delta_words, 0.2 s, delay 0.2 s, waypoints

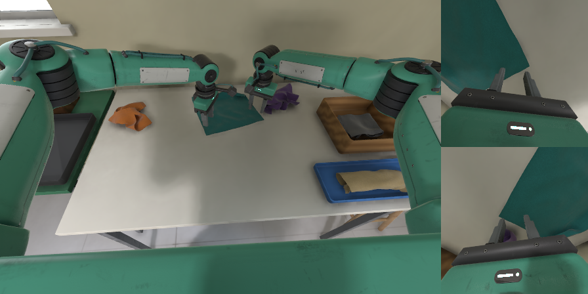R 151 520 596, -1 100 0, -89 -1 46, 41. L -49 517 527, 0 100 1, -37 1 -93, 42. Head -3 53. Camera 573, 0 80 60, 100 0 0

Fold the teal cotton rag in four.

R right 4 down 6 near 10 ccw 4 L down 6 near 9 cw 1
